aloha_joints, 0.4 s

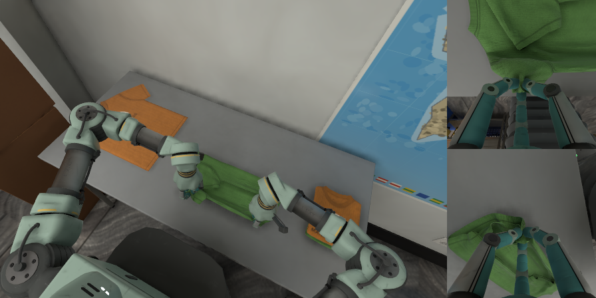R joints 89 38 -99 112 -120 100 103, 432 -162 57, -9 0 -100, -50 87 4, 3, tips 0 -7 147, 8 6 148, -9 7 147. L joints 95 30 -99 117 -115 99 -4, 402 100 90, -8 0 -100, 50 -86 -4, 3, tips 0 8 147, 8 -6 147, -9 -5 146. Torso joints 260. Base. Camera 160 -128 888, 49 21 -85, 43 -90 3
[1.650, 0.524, -1.732, 2.042, -2.012, 1.721, -0.069, 0.02, 0.000, 0.008, 0.147, 0.008, -0.006, 0.147, -0.009, -0.005, 0.146, 1.560, 0.665, -1.726, 1.963, -2.099, 1.741, 1.804, 0.02, 0.000, -0.007, 0.147, 0.008, 0.006, 0.148, -0.009, 0.007, 0.147, 0.260, 0.000, 0.000, 0.000]

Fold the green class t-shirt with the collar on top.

[1.662, 0.490, -1.749, 1.848, -1.944, 1.736, -0.246, 0.17, 0.000, -0.016, 0.131, -0.019, 0.011, 0.123, 0.019, 0.011, 0.124, 1.566, 0.631, -1.732, 1.842, -2.040, 1.761, 1.703, 0.20, 0.000, 0.018, 0.131, -0.024, -0.014, 0.121, 0.019, -0.011, 0.124, 0.260, 0.000, 0.000, 0.000]
